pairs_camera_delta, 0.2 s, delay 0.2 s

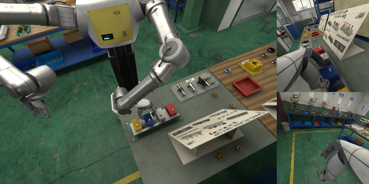R -453 103 630, 2 82 58, -94 -18 30, 51, tips 13 17 134, 26 84 135, 7 84 136, -11 43 71. L 59 149 831, 21 77 60, -92 36 -14, 51, tips 13 -17 134, 25 -84 135, 7 -84 135, -11 -44 71. Base. Camera 880, -9 -54 -84

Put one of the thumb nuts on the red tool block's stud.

R: position x=+0 y=+0 z=+0 rotation rx=+0.0 ry=-0.1 rz=+0.0 grip=-1 thumb thumb_x=+0 thumb_y=+0 thumb_z=+0 index index_x=+0 index_y=+1 index_z=+0 middle middle_x=+0 middle_y=+0 middle_z=+0 ring ring_x=+0 ring_y=+0 ring_z=-1 | L: position x=+43 y=-39 z=-27 rotation rx=+1.4 ry=-2.8 rz=-2.4 grip=-8 thumb thumb_x=+0 thumb_y=-7 thumb_z=+0 index index_x=+0 index_y=+5 index_z=+0 middle middle_x=-1 middle_y=+5 middle_z=-1 ring ring_x=+0 ring_y=+0 ring_z=+0
